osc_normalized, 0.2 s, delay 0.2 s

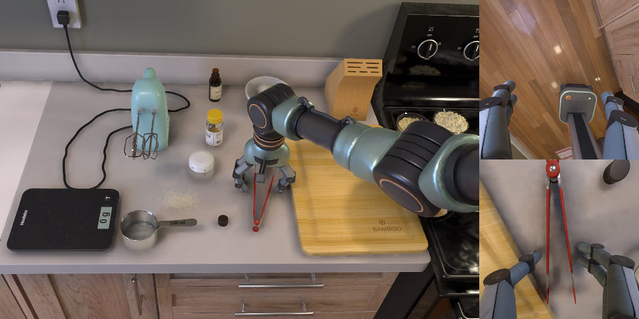R 496 -552 17, 2 -7 -100, 94 33 -1, 54, tips 0 -36 146, 12 36 147, -12 34 147. L 544 238 114, 0 0 -100, 0 -100 0, 126, tips 0 75 145, 12 -74 147, -12 -74 147. Camera 262 102 832, 28 -62 -73, -88 -47 6

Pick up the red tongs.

[0.002, -0.004, -0.001, 0.000, 0.000, 0.000, 0.31, 0.000, 0.055, 0.000, 0.000, -0.044, -0.001, 0.000, -0.052, 0.000, 0.000, 0.000, 0.000, 0.000, 0.000, 0.000, -1.00, 0.000, 0.000, 0.000, 0.000, 0.000, 0.000, 0.000, 0.000, 0.000]
